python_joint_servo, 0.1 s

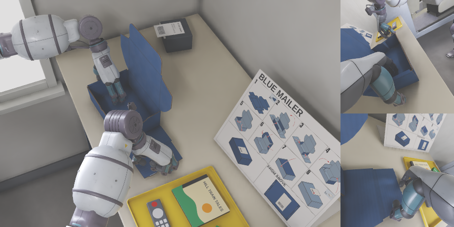R joints 38 16 -34 94 2 -104 78, 674 -125 6, -13 14 -98, 63 -75 -19, 30, tips 24 24 133, 24 94 135, 9 54 93. L joints 55 33 -43 69 81 -80 -74, 731 235 27, 2 7 -100, 0 100 7, 84, tips 21 -6 153, 30 -109 155, 6 -112 155. Torso joints 553. Base. Camera 301 -715 1141, 38 50 -77, 80 -60 0
right.servo_j([0.657, 0.275, -0.601, 1.637, 0.034, -1.816, 1.368])
right.gripper.move(0.030)
right.move_thumb(0.024, 0.024, 0.133)
right.move_index(0.024, 0.094, 0.135)
right.move_middle(0.009, 0.054, 0.093)
left.servo_j([0.960, 0.584, -0.746, 1.202, 1.416, -1.393, -1.283])
left.gripper.move(0.084)
left.move_thumb(0.021, -0.006, 0.153)
left.move_index(0.030, -0.109, 0.155)
left.move_middle(0.006, -0.112, 0.155)
torso.move(0.553)
base.move(0.000, 0.000, 0.000)

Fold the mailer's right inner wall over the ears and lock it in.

right.servo_j([0.663, 0.277, -0.597, 1.634, 0.041, -1.812, 1.359])
right.gripper.move(0.029)
right.move_thumb(0.024, 0.023, 0.133)
right.move_index(0.024, 0.092, 0.135)
left.servo_j([0.969, 0.578, -0.769, 1.189, 1.382, -1.396, -1.273])
left.move_thumb(0.021, -0.007, 0.153)
left.move_index(0.032, -0.110, 0.155)
left.move_middle(0.005, -0.111, 0.156)
torso.move(0.552)
